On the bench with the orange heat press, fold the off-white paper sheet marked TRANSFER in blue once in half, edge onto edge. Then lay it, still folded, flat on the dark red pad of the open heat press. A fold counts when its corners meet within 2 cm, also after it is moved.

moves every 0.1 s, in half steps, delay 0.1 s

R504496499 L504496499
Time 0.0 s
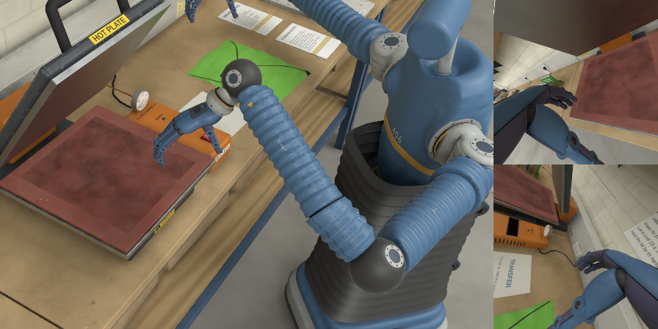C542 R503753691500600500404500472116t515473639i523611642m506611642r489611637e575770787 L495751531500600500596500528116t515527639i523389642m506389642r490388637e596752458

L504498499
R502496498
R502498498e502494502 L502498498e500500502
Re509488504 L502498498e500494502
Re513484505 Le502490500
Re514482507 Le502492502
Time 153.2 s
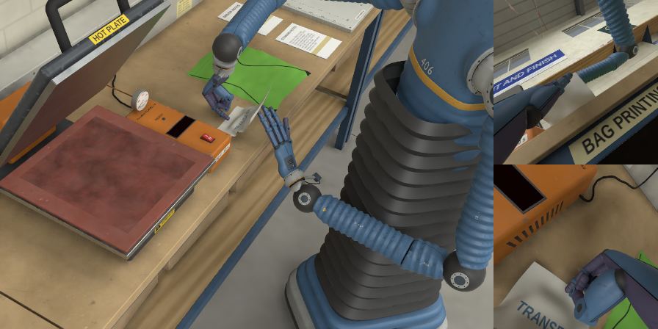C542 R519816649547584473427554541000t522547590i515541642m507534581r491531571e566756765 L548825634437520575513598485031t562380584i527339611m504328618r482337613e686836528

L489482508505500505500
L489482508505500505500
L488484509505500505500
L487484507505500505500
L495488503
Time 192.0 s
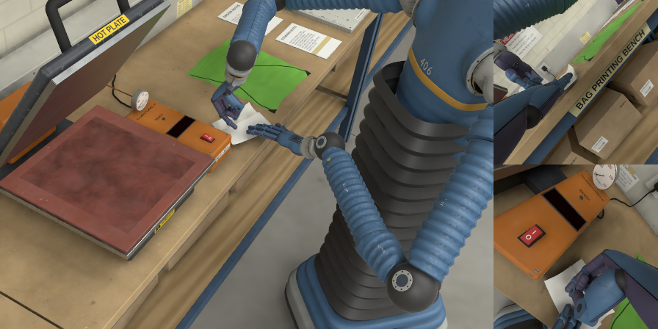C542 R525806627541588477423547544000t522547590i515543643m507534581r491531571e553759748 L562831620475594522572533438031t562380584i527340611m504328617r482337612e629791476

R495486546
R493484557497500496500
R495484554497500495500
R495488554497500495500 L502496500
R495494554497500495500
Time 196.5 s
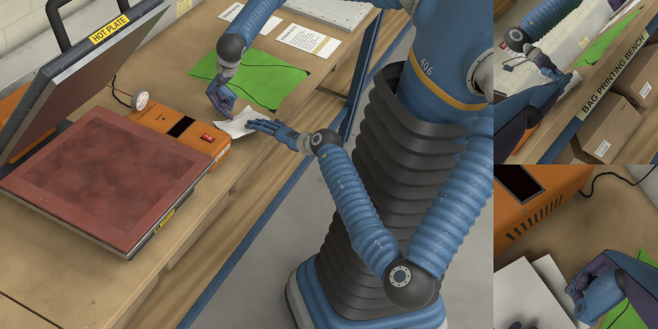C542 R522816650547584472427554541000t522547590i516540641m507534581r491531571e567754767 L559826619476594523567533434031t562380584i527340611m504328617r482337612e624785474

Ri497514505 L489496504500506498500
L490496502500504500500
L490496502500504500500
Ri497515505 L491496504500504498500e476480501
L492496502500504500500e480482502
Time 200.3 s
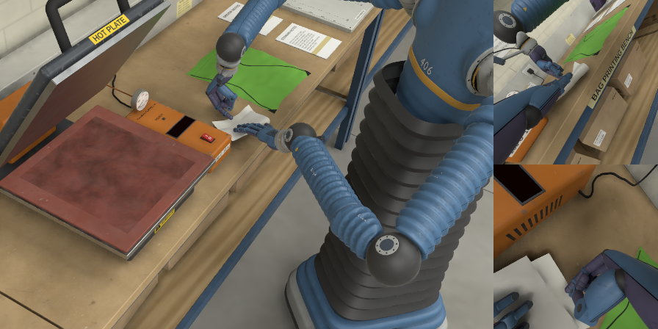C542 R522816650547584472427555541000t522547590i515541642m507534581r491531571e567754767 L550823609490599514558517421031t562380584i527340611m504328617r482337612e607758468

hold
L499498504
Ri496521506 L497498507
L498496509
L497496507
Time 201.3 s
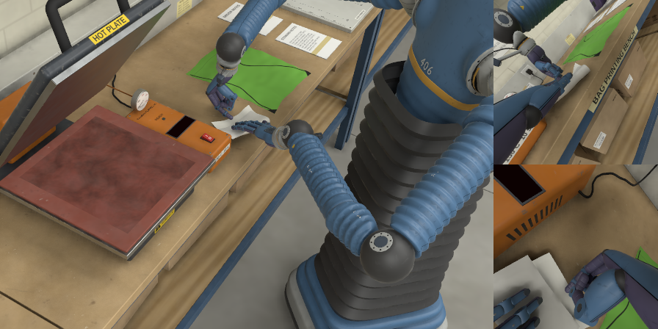C542 R522816650547584472427555541000t522547590i515542642m507534581r491531571e567754767 L548823613490599514559517421031t562380584i527340611m504328617r482337612e605759470

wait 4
L504498499
hold
hold
L502496500
hold
hold
L507490494508500507500
L510484490517500513500
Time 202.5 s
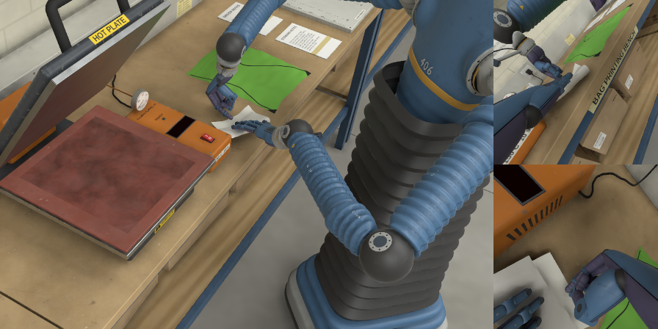C542 R522816650547584472427555541000t522547590i515542642m507534581r491531571e567754767 L548823613490598514558518421031t562380584i527340611m504328617r482337612e605759471

Ri496522507 L513486485519500514500
L515488485517500513500
L515492485512500510500
L513496483508500507500
L513500485505500505500
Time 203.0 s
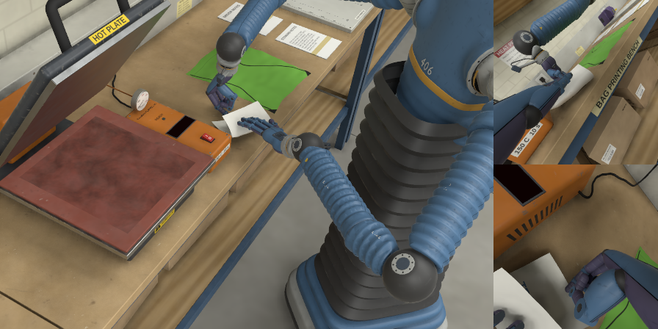C542 R522816650547584472427555541000t522547590i515543643m507534581r491531571e567754767 L551820610479594528556535424031t562380584i527340611m504328617r482337612e618766464

Ri496520506 L513502485505500503500
L516502487504500501500
L514502487502500502500
L513504485502500502500
L511504485502500502500
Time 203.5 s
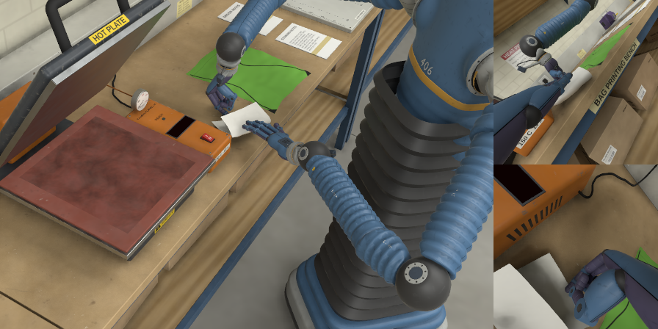C542 R522816650547584472427555541000t522547590i515542642m507534581r491531571e567754767 L554821606477592531555539426031t562380584i527340611m504328617r482337612e626768460

L509502492502500502500
hold
hold
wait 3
R502502500
R500494502
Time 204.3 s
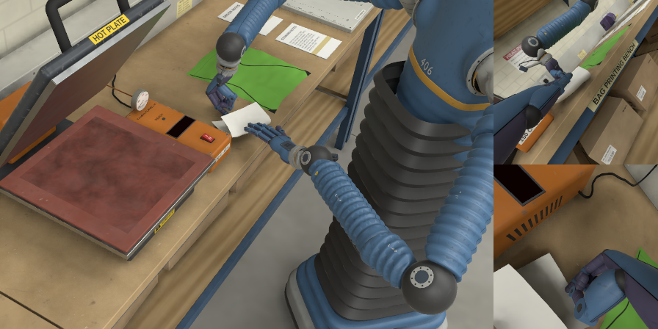C542 R522816650547584472427555541000t522547590i515542643m507534581r491531571e567754767 L555822605477592532555540426031t562380584i527340611m504328617r482337612e628768459

R496482509
R492472518
R487462525i497514503
R487454527500504500500
R497458523498518500500i501494498 L504496497
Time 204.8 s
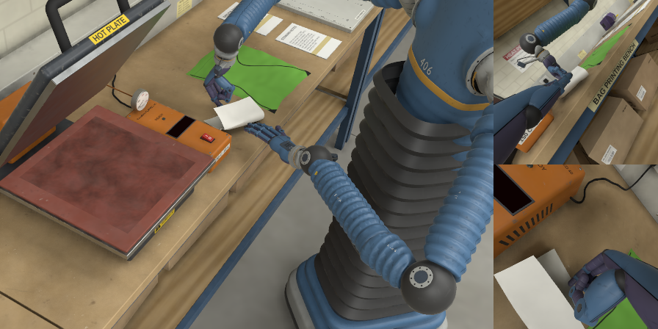C542 R519808655547584472428555542000t522547590i512562648m507535581r491531571e568750770 L555822605477592532555540426031t562380584i527340611m504328617r482337612e628768459

R512470516496530501500i502488497
R519482510496536501500i502488497
R520486506496538501500i501493498
R522488506494538501500i501495498
R524488505494538501500i501495498
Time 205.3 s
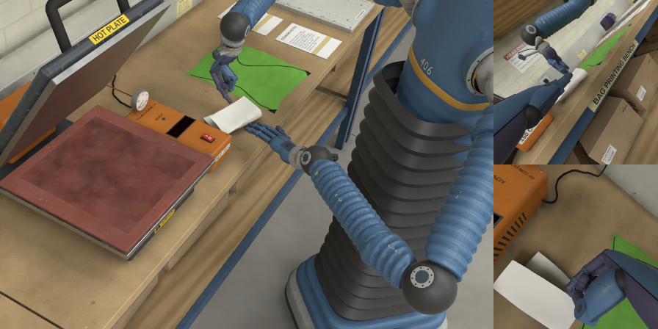C542 R522804657534583455444556561000t522547590i514548645m507534581r491531571e574747776 L555821605477592532555540426031t562380584i527340611m504328617r482337612e628768459

R524488505494538501500i501495498
R523488503494538501500i501496498
R525488503496538501500i500497499
R525486503496538501500
R523488503496538501500
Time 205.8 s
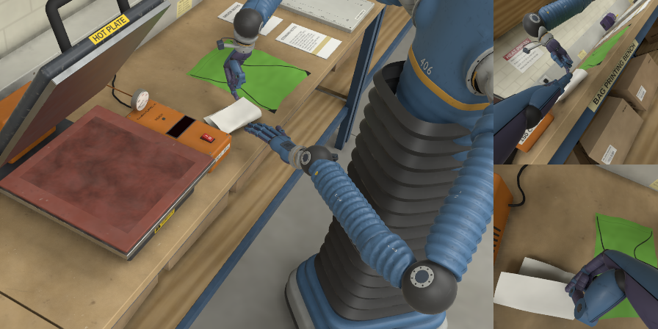C542 R527801658515581443467559574000t522547590i515542642m507534580r491531571e579744781 L555821605477592532555540426031t562380584i527340611m504328617r482337612e628768459

R523490503494538501500
R523488503495538503500
R525488501495538503500
R525488501494538501500
R523488501496538501500
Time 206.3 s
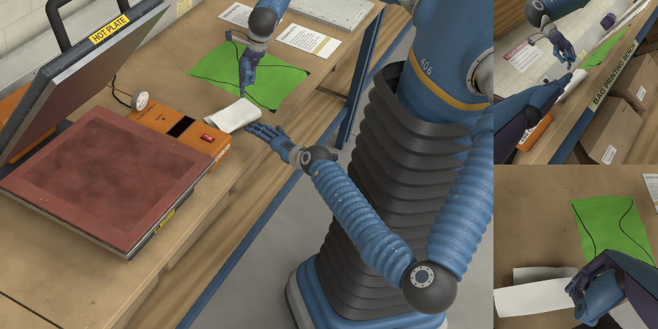C542 R531799658491577437494562578000t522547590i515542642m507534580r491531571e584743785 L555821605477592532555540426031t562380584i527340611m504328617r482337612e628768459

R525488501496538501500
R524490499494536501500
R524488499494536501500
R524488499494538501500
R524488499494538501500
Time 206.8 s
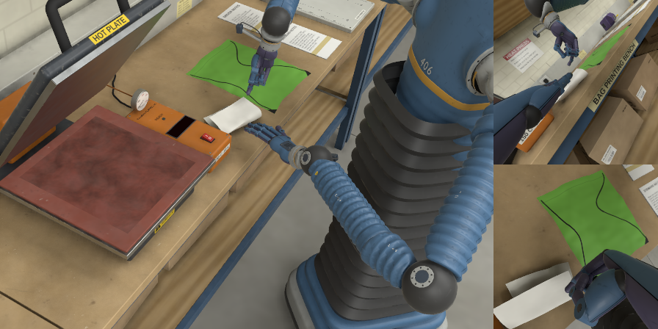C542 R536796659469574441520566572000t522547590i515542642m507534580r491531571e586743786 L555821605477592532555540426031t562380584i527340611m504328617r482337612e628768459

R524490499496538501500
R522488499496538501500
R524488497494538501500
R524488497494538501500
R520490498496536501500
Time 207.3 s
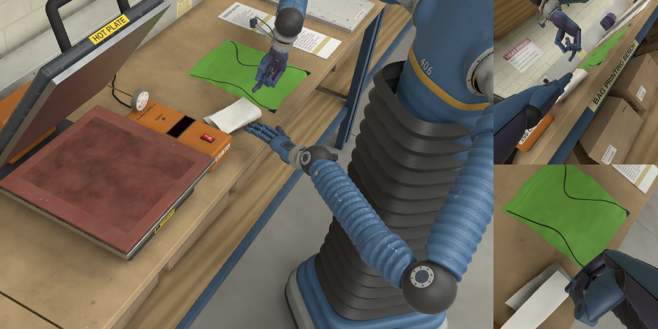C542 R541794659449571452542570558000t522547590i515542642m507534580r491531571e586745785 L555822605477592532555540426031t562380584i527340611m504328617r482337612e628768459

R510494500498522500500
R504496497
hold
hold
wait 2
Rt500500503i500504501m500500501
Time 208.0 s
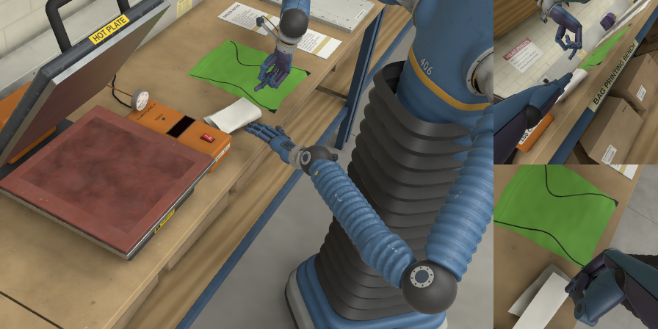C542 R541793659444571456548570553000t522547590i515542642m507534580r491531571e585747784 L555821605477592532555540426031t562380584i527340611m504328617r482337612e628768459

Rt499497521i499513503m499501508r500499505
Rt497474546i500542505m498513538r499504531
Rt495444547i505558500m498553557r497530557
Rt495432527i505547498m498566550r497571558
Rt497453505i506527495m501563522r498573535
